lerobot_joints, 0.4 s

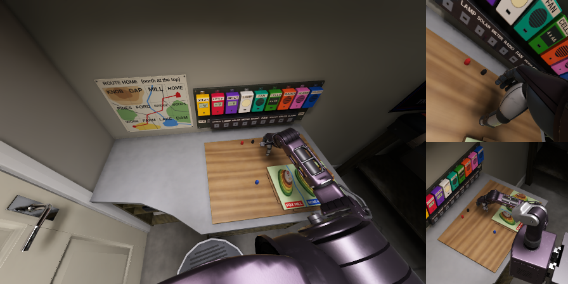R joints 3 47 2 100 30 -69 29, 464 -406 117, -1 -1 -100, 93 -36 -1, 66, tips 13 0 104, 18 79 105, 3 79 105, -10 78 102, -23 78 90. Torso joints 783. Base. Head -17 50. Camera 124 -26 680, 62 -19 -77, -29 -96 0
{"j1.pos": 3.2, "j2.pos": 46.6, "j3.pos": 1.7, "j4.pos": 100.0, "j5.pos": 30.0, "j6.pos": -68.9, "j7.pos": 28.7, "grip.pos": 82, "thumb_x.pos": 12.9, "thumb_y.pos": 0.0, "thumb_z.pos": 104.3, "index_x.pos": 17.8, "index_y.pos": 78.5, "index_z.pos": 105.3, "middle_x.pos": 3.3, "middle_y.pos": 78.6, "middle_z.pos": 105.3, "ring_x.pos": -10.3, "ring_y.pos": 78.4, "ring_z.pos": 102.0, "little_x.pos": -23.3, "little_y.pos": 78.5, "little_z.pos": 90.5, "t1.pos": 783.2, "forward.pos": 0.0, "left.pos": 0.0, "turn_left.pos": 0.0, "pan.pos": -17.0, "tilt.pos": 49.9}

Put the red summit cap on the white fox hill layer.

{"j1.pos": 24.6, "j2.pos": 37.1, "j3.pos": -10.6, "j4.pos": 80.7, "j5.pos": 23.7, "j6.pos": -66.7, "j7.pos": 25.1, "grip.pos": 82, "thumb_x.pos": 12.9, "thumb_y.pos": -0.3, "thumb_z.pos": 104.4, "index_x.pos": 17.9, "index_y.pos": 78.3, "index_z.pos": 105.3, "middle_x.pos": 3.4, "middle_y.pos": 78.8, "middle_z.pos": 105.3, "ring_x.pos": -10.3, "ring_y.pos": 77.9, "ring_z.pos": 102.0, "little_x.pos": -23.5, "little_y.pos": 79.9, "little_z.pos": 90.3, "t1.pos": 783.2, "forward.pos": 0.0, "left.pos": -0.1, "turn_left.pos": 0.0, "pan.pos": -17.0, "tilt.pos": 49.9}
